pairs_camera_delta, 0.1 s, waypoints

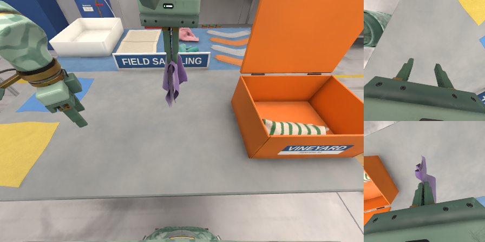R -24 -156 351, -1 62 78, -100 -5 3, 3. L -286 -18 403, 0 62 79, -49 -69 54, 55. Base. Head 0 52. Camera 468, 0 -62 -78

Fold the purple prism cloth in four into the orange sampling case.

R: position x=+0 y=+0 z=+0 rotation rx=+0.0 ry=+0.5 rz=-0.1 grip=-3 | L: position x=+0 y=+0 z=+0 rotation rx=+0.0 ry=-0.1 rz=-0.1 | base forward=+10 left=-122 turn_left=-0.1 | head pan=+0.5 tilt=+0.0
